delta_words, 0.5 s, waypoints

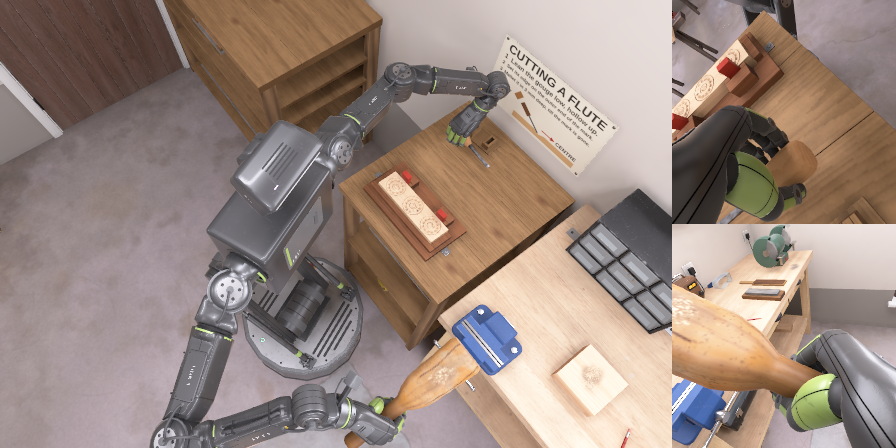R 110 1105 82, 56 70 44, 62 1 -79, 0, tips 15 44 121, 21 50 125, 5 41 120, -11 44 118, -27 50 108. L 378 1343 939, 16 98 10, 85 -19 49, 33, tips 17 -23 124, 22 -71 125, 4 -69 125, -12 -66 122, -28 -67 109. Base. Camera 2278, -2 91 42, 100 2 0

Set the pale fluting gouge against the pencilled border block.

R up 2 near 1 tipright 1t505532481i496465477m500496497r500500500l500501500 L left 4 up 16 near 4 tipaway 1 tipright 2 close 15t502458482i498525492m500512496r500506498l500499500 B500500500
